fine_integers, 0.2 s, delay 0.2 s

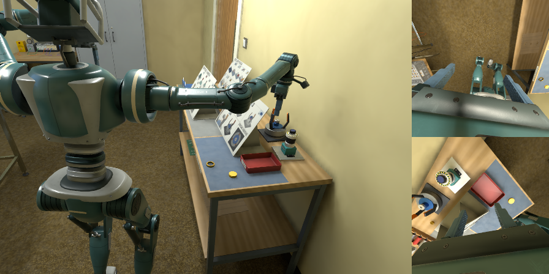R 284 -731 287, 1 1 -100, -95 31 0, 62. L 381 167 420, 0 0 -100, 0 -100 0, 110. Base. Camera -693 -479 684, 87 5 -50, 8 -100 3
28379,-73120,28693,-18387,25352,68,6198,38141,16742,42006,31405,18,28,11000,0,0,0

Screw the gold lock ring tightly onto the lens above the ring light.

28442,-73196,28601,-18359,25363,92,6198,38218,16650,41993,31416,18,15,11000,-2487,3012,17
